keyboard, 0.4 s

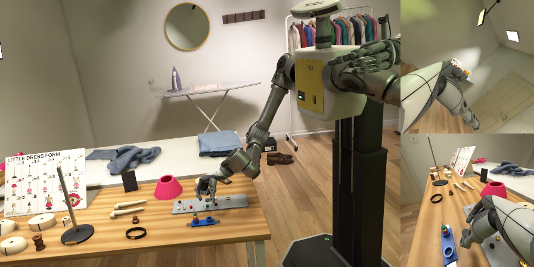R -72 668 1179, -36 81 -45, -78 0 62, 8, tips 17 34 122, 18 68 124, 7 46 80, -11 43 71. L 326 101 762, -99 11 0, 1 9 100, 104, tips 9 10 133, 25 -112 135, 6 -113 135, -11 -113 131. Base. Camera 1481, -4 30 95, 99 13 0

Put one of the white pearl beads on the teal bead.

R> d39 f11 w80 x1
